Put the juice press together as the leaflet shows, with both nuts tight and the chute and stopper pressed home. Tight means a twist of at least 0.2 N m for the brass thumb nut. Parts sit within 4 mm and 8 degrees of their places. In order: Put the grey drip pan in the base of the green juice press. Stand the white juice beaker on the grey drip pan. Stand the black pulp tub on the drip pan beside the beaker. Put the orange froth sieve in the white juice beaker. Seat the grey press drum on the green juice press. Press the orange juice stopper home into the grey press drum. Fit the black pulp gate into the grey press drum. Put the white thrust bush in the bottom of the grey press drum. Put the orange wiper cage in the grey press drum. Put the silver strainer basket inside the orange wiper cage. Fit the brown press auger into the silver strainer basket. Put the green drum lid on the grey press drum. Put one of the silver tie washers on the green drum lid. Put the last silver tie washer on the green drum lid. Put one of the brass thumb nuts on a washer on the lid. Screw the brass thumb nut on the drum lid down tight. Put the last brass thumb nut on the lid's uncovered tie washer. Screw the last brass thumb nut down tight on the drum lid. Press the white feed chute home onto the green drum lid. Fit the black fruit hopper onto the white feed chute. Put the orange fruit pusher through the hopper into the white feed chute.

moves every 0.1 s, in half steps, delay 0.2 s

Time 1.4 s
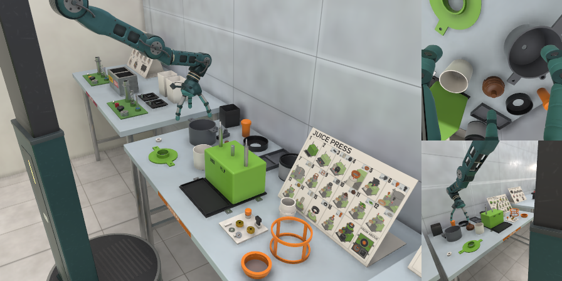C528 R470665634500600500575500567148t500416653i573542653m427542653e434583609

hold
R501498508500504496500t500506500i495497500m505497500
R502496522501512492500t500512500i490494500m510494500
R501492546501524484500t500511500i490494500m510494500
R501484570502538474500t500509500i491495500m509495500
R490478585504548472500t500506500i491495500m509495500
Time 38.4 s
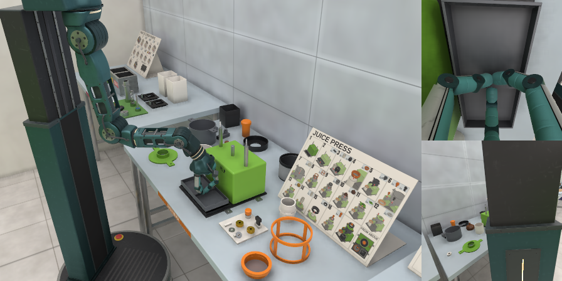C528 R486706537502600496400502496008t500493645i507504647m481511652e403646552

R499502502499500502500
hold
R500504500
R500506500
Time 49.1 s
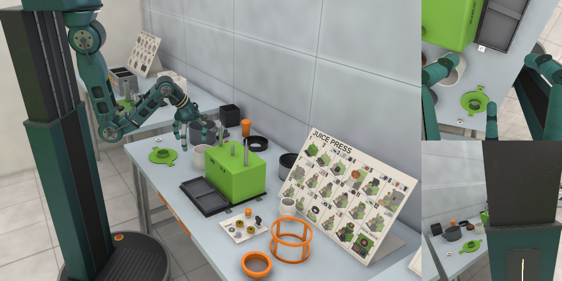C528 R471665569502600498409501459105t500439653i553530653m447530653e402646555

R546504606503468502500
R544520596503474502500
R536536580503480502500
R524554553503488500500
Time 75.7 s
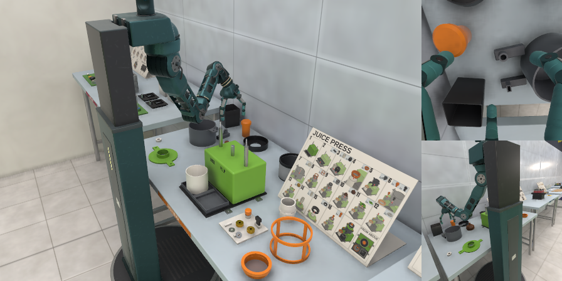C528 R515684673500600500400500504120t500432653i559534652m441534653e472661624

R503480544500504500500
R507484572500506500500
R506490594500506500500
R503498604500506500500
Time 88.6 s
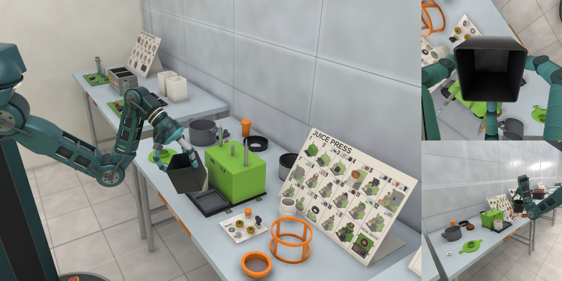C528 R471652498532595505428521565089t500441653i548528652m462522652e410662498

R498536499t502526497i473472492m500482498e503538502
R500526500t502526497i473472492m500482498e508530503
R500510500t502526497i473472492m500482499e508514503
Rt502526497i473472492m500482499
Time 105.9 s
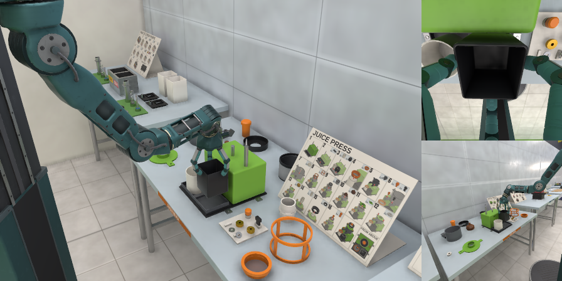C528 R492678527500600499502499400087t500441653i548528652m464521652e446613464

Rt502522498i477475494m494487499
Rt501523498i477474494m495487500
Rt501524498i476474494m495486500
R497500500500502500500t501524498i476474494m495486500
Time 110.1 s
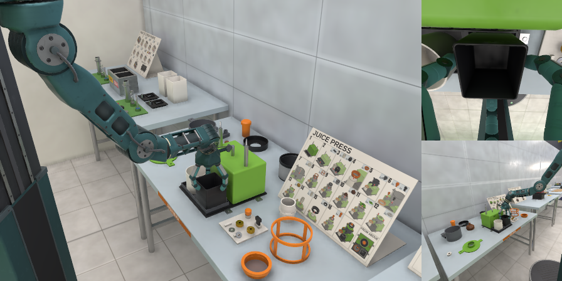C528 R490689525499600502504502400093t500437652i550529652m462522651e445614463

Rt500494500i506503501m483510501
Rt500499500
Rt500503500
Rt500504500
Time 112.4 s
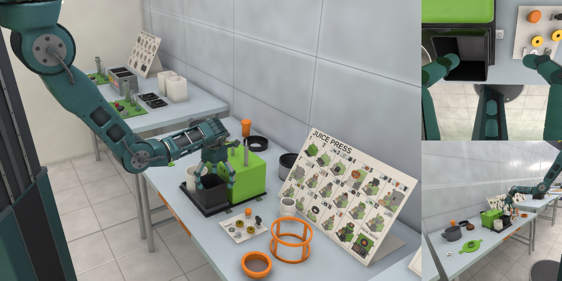C528 R499678508499600502500502400098t500441653i549528653m452528653e445618452

R544518400499506499500
R546522402497506500500
R547522403497506500500
R548522402497508500500
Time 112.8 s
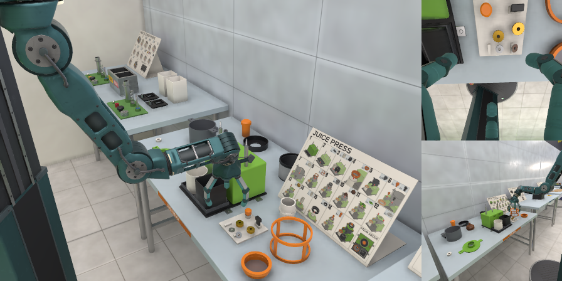C528 R509681486500600502495501400110t500437653i555531653m446531652e447619444

R548524402499508499500
R548524405499506499500
R544522406499506499500
R539520413497506500500
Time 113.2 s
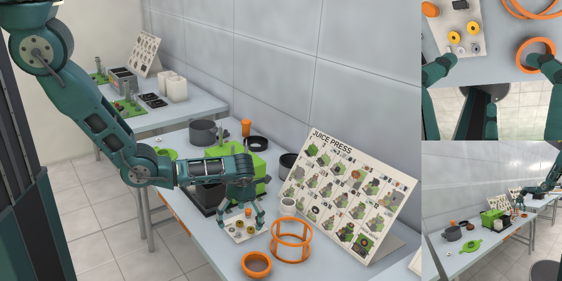C528 R519686465500600501490501401110t500436653i555532652m445532652e455616437

R529516433499504501500
R519508458500504500500
R509504481499502499500
hold
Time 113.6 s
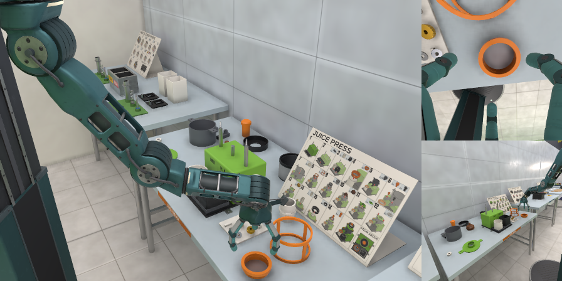C528 R527690448499600501486501401110t500436653i555532652m445532652e463611431

hold
hold
hold
R500510500e500510500
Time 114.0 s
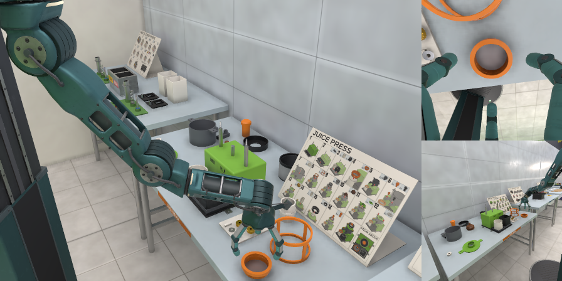C528 R528691447500600500486500401110t500436653i555532652m445532652e463610431

R500526500e500528500
R500540500e500540500
R500542500e500542500
R501534499e500538500
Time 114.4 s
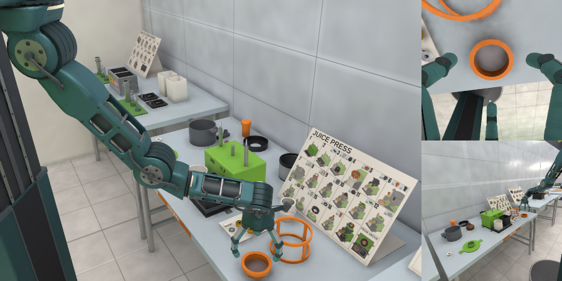C528 R527695447500600500486500401110t500436653i555532652m445532652e463615431

R501520499e500524500
R500506500
hold
hold
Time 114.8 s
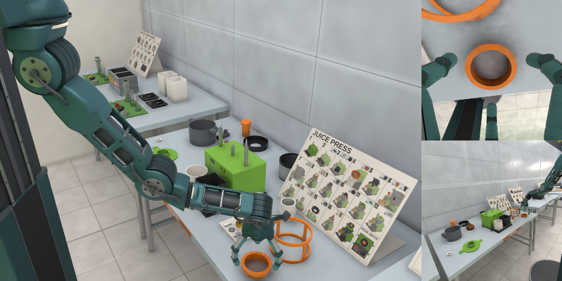C528 R528701447500600500486500401110t500436653i555532652m445532652e463621431

hold
R500502500
R501508501
R501514501
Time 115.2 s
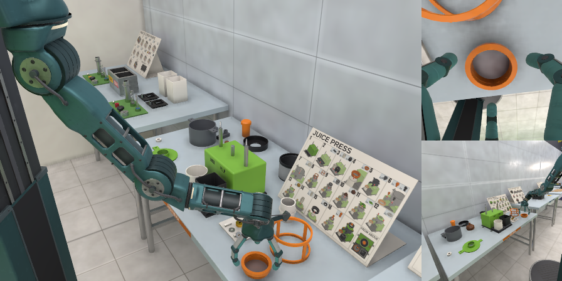C528 R528701447500600500486500401110t500436653i555532652m445532652e463620431

R501524501
R500532503
R501528501
R500518500
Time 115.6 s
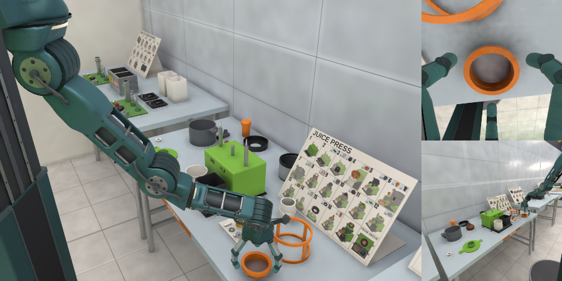C528 R528706447500600500486500401110t500436653i555532652m445532652e467618431

R500508500
hold
hold
hold
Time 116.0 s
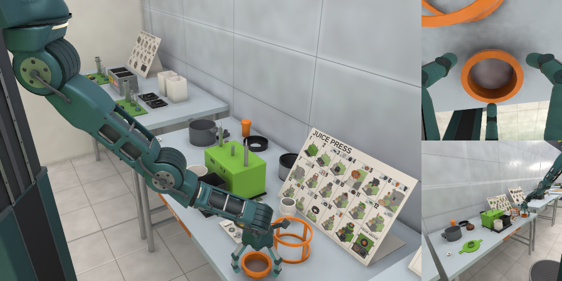C528 R528708447500600500486500401110t500436653i555532652m445532652e469615431

Rt500506500i498499500m503498500
Rt500512500i493496500m508496500
Rt500513500i490494500m511494500
Rt500499500i499500500m501499500
Rt500501500i493496500m507496500
Rt500510499i483490498m517490498
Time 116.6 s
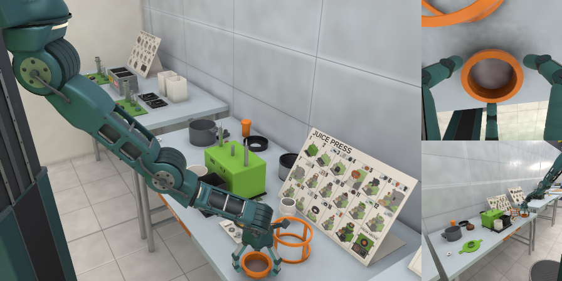C528 R528708447500600500486500401091t500448653i548528652m453527652e469616431

Rt500522496i471483494m529483494
Rt500522496i473484493m527484493
Rt500518497i477487495m523487495
Rt500514498i481489497m519489496
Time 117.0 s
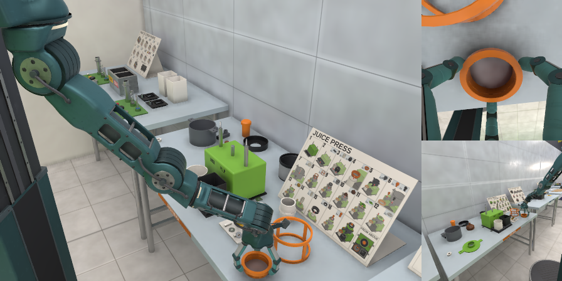C528 R528708447500600500486500401086t500448652i544526652m457525652e469616431

Rt500511499i485491498m515491498
Rt500509499i488493498m512493498
Rt500508500i489494499m511493499
Ri490494499m510494499
R500494500t500508499
R500484503t500510499i488493499m512493498
R495470513500498500500i487492498m513492498
R486456529
R475448555500494500500
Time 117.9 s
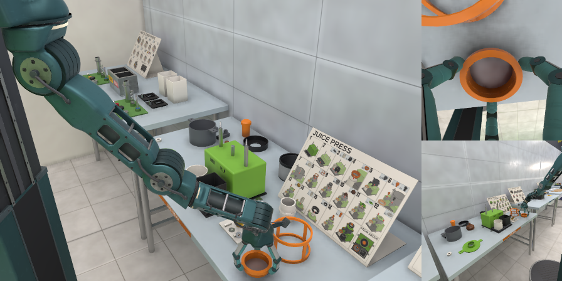C528 R528706448500600500486500401087t500447653i545526652m456525652e465619432

R465448581500492500500i488493498
R459448592500490500500
R456448597501490501500
R453448597501490501500t500509499i489493499m512493498
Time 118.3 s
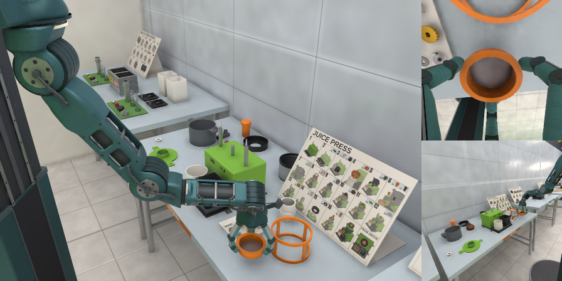C528 R522695461500600500491500400086t500447653i544526652m456525652e454626438

R453446597500490500500
R453446597500490500500
R456448597501490501500
R456450597501490501500
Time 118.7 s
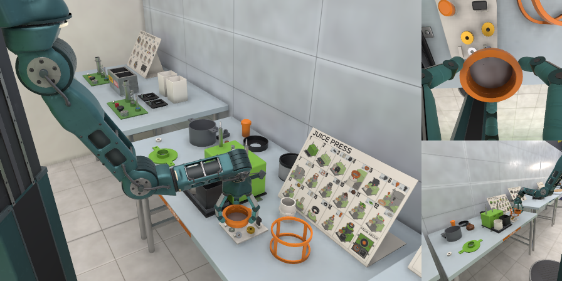C528 R512683482501600500498500400087t500447652i545526652m456525652e448628445

R457448599501490501500
R457452599501490501500
R457458601500490500500
R456468606500490500500
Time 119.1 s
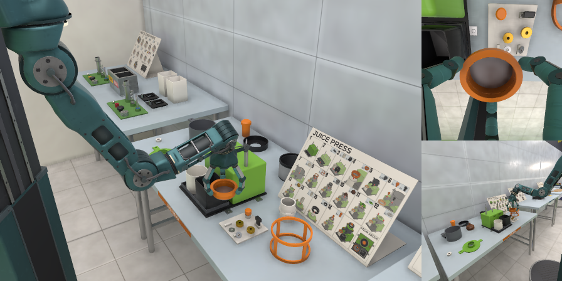C528 R502672504500600500506500400087t500447652i545526652m456525652e448626454

R451478607501490501500
R450488605503492500500
R449494604501492499500
R446504598500492500500
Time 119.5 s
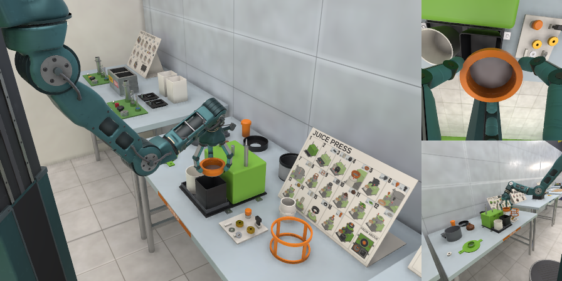C528 R492666527500600500513500401087t500447652i545526652m456525652e447622467

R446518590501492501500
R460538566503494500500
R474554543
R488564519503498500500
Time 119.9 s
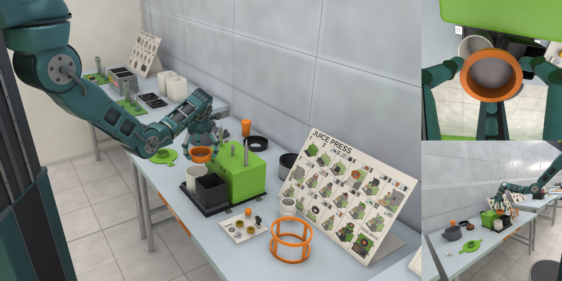C528 R480668547499600499519499402087t500447652i545526652m456525652e445616478

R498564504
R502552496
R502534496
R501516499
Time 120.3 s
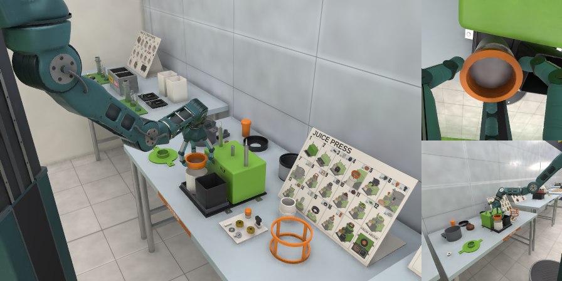C528 R478682551499600500520500402087t500447652i545526652m456525652e445615480

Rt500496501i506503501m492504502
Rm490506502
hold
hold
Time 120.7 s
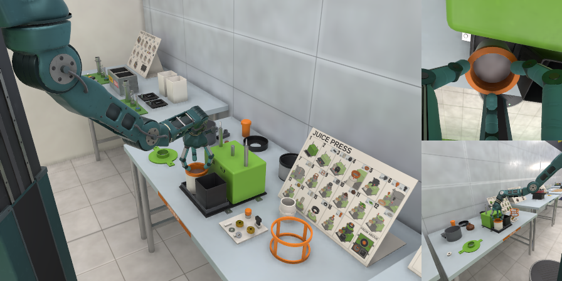C528 R478685551500600501520501402072t500453652i537522652m463521652e445615480

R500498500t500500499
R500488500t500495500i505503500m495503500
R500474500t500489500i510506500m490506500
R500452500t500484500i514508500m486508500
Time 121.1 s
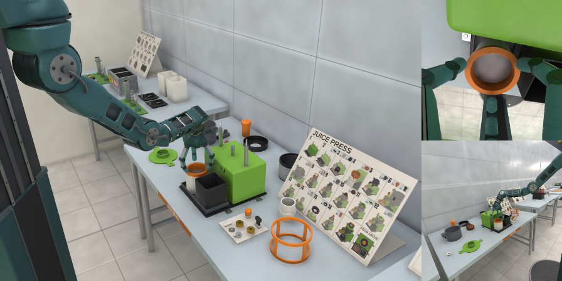C528 R478684551500600501520501402082t500450652i543525653m457525653e445615480

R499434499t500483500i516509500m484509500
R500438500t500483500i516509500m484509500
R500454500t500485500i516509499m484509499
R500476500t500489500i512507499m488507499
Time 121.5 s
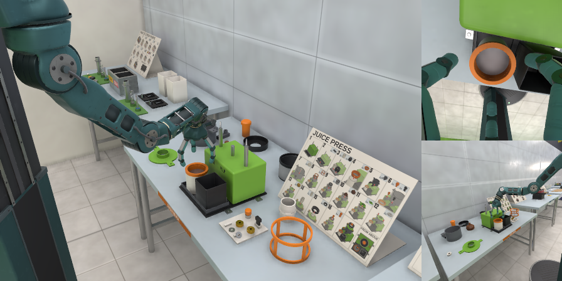C528 R478673551500600501520501402119t500432653i558534653m442534653e445616479

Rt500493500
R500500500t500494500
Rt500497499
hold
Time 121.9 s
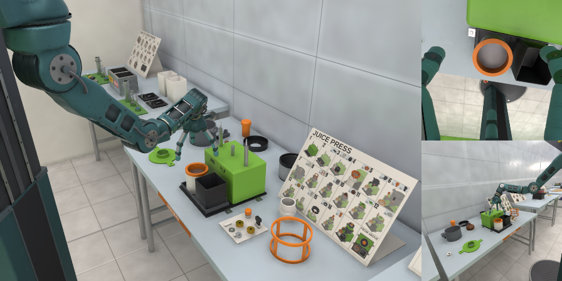C528 R478669551500600501520501402148t500418653i573542652m427542652e445616479

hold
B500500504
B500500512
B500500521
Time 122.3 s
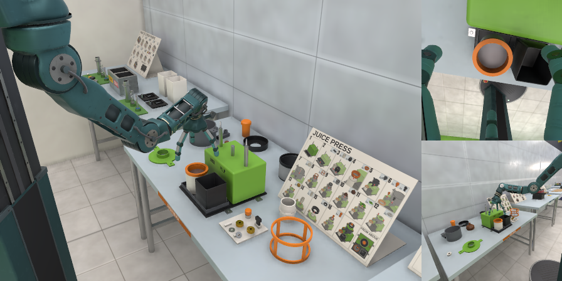C528 R478669551500600501520501402148t500416652i573542652m427542652e445616479

B500500530
R498500501 B500500537
B500500545
R498500501 B500500552
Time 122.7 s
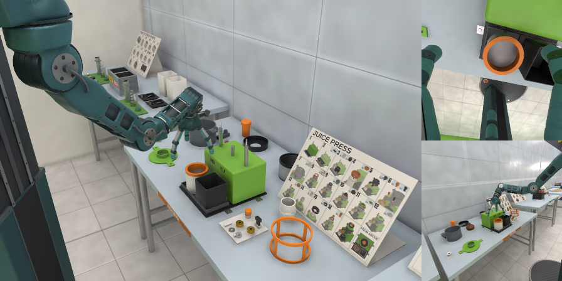C528 R470669557500600501527501404148t500416652i573542652m427542652e441616483

B500500558
B500500564
B500500569
B500500573
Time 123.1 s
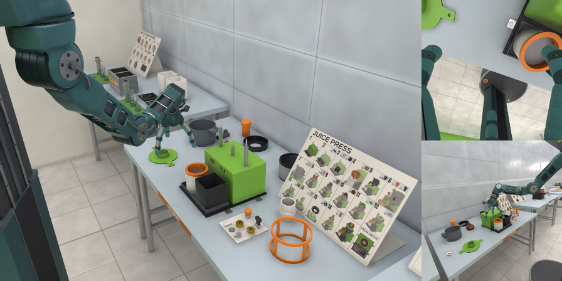C528 R449669568499600501542501409148t500416652i573542652m427542652e431616491

R497500499 B500500577
B500500580
B500500581
B500500582
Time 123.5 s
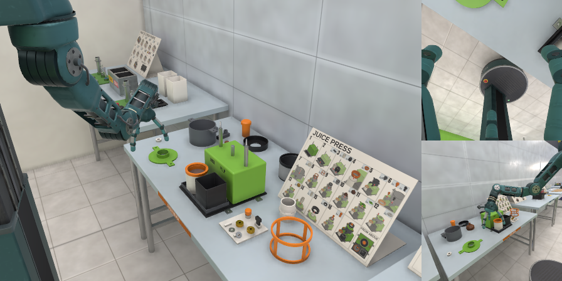C528 R417669577499600500562501421148t500416652i573542652m427542652e417616498

B500500583
B500500582
B500500580
B500500577
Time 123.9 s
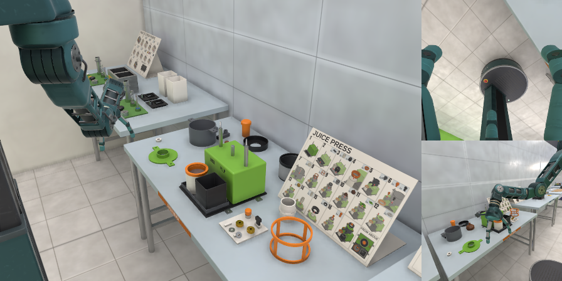C528 R381669578499600500579501439148t500416652i573542652m427542652e401616502

B500500574
B500500570
B500500564
B500500558
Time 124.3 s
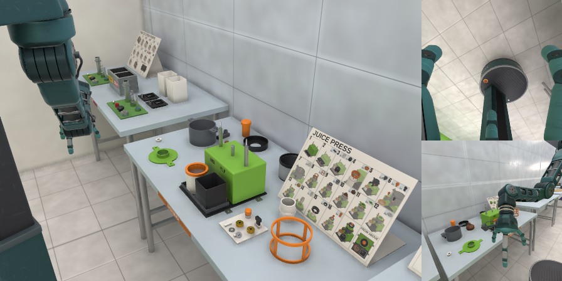C528 R348669572499600500591501459148t500416652i573542652m427542652e385616502

R502500501 B500500552
B500500545
B500500538
R502498501 B500500529
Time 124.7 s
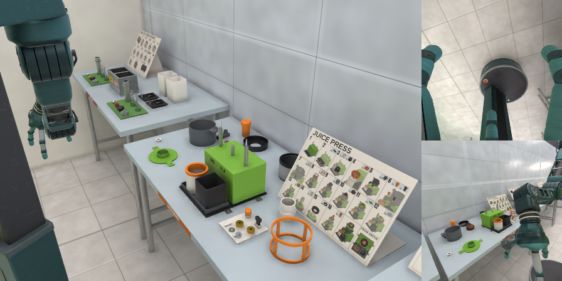C528 R325669562499600500597501475148t500416652i573542652m427542652e374616500

B500500521
B500500513
R502500501
B505500498
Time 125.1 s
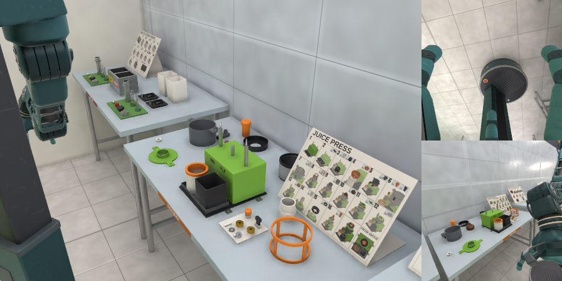C528 R315669556499600500599501483148t500416652i573542652m427542652e370616499

R502500501 B514500493
B524500489
B533500486
B542499482
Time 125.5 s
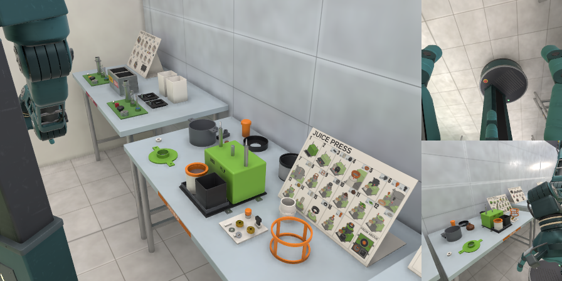C528 R317668559500600500598501482148t500416652i573542652m427542652e373616504

B549499479
R503500503 B555499478
B560499476
B565498473
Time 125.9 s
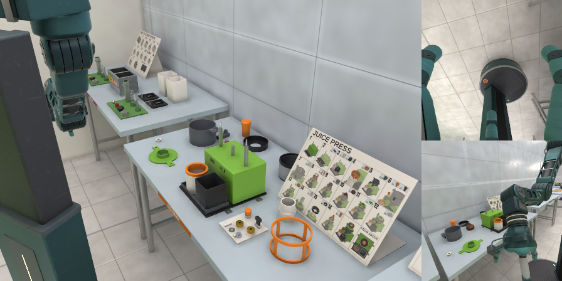C528 R334669581499600500597501477148t500416652i573542652m427542652e387616523

B568498472
B569498473
B569498473
B568498473
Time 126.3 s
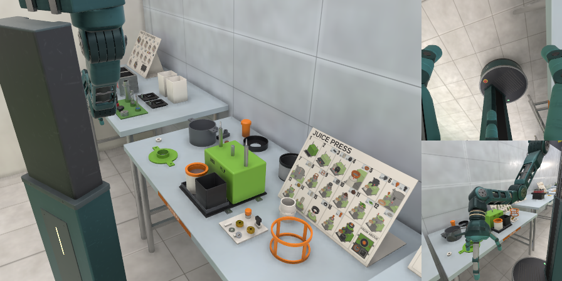C528 R360669611499600500595501469148t500416652i573542652m427542652e409616549

B565498474
B561499476
B556499478
B550499480
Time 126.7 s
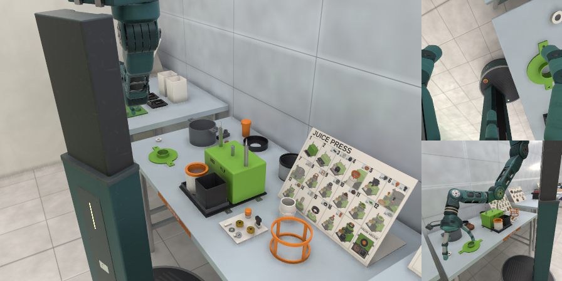C528 R389669639499600500592501461148t500416652i573542652m427542652e431615572

B543499482
R497498495 B535499486
B526500490
B516500495
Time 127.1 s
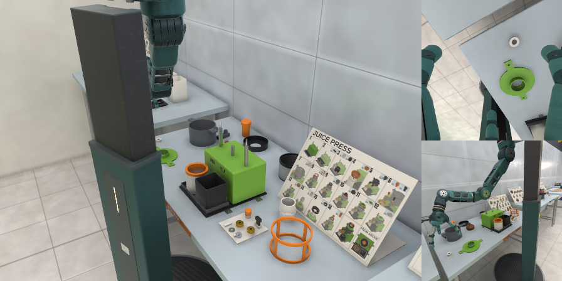C528 R411669657499600500590501456148t500416652i573542652m427542652e448616587

B507500497
hold
hold
hold
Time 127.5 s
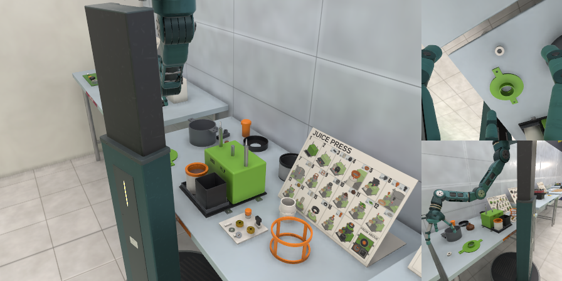C528 R417669662499600500589501455148t500416652i573542652m427542652e452616590

hold
hold
hold
hold
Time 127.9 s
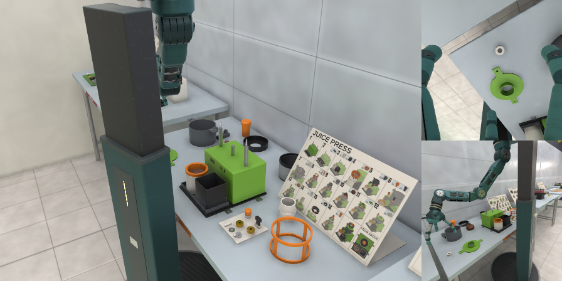C528 R416669661499600500589501454148t500416652i573542652m427542652e452616590

hold
R516502500
R538508502500498500500
R567514500500496500500
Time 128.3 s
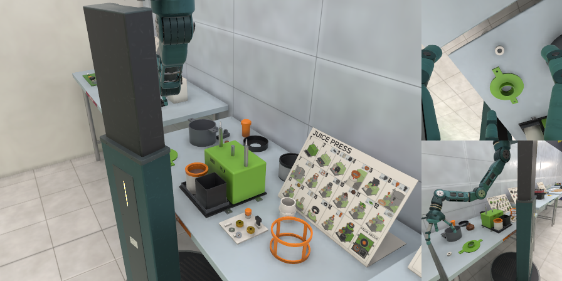C528 R417669661499600500589501455148t500416652i573542652m427542652e452616590

R591520500500494500500
R606524496500494500500
R610524497500492500500
R612526497500492500500
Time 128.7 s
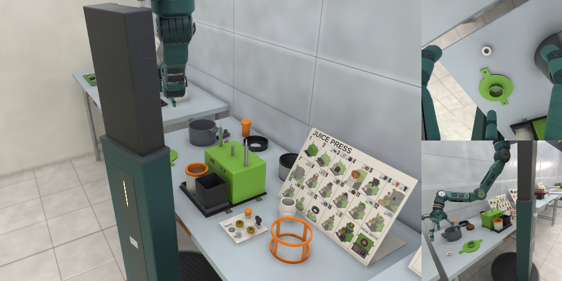C528 R433672661499600500590501457148t500416652i573542652m427542652e461619588

R612526497500494498500
R612526497498494498500
R610526497498492498500
R600528497500492500500
